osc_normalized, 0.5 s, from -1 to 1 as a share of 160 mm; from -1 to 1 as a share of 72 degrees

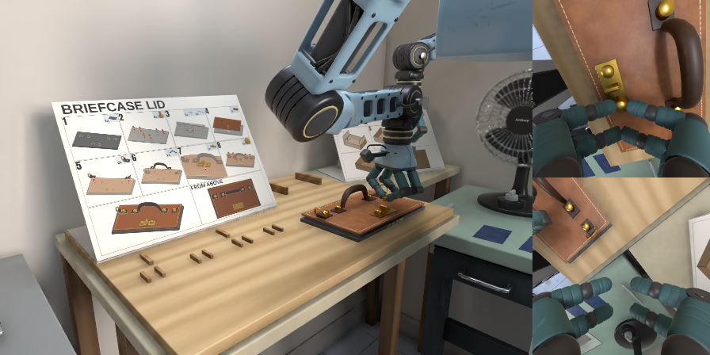R 331 -240 149, 0 0 -100, 79 -62 0, 19, tips 19 -17 109, 19 18 109, -19 18 109, -19 -18 109. L 252 -58 52, 0 0 -100, 95 -31 0, 9, tips 19 13 108, 19 -13 108, -19 -6 108, -19 6 108. Base. Camera -135 660 314, 72 -64 -26, -67 -74 -1

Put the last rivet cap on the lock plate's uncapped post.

[0.000, 0.000, 0.000, 0.000, 0.000, 0.000, 0.66, 0.000, 0.000, 0.000, 0.000, 0.000, 0.000, 0.000, 0.000, 0.000, 0.000, 0.000, 0.000, -0.014, -0.006, -0.025, 0.000, 0.000, 0.000, 1.00, 0.000, 0.000, 0.000, 0.000, 0.000, 0.000, 0.000, 0.000, 0.000, 0.000, 0.000, 0.000, 0.000, 0.000, 0.000]
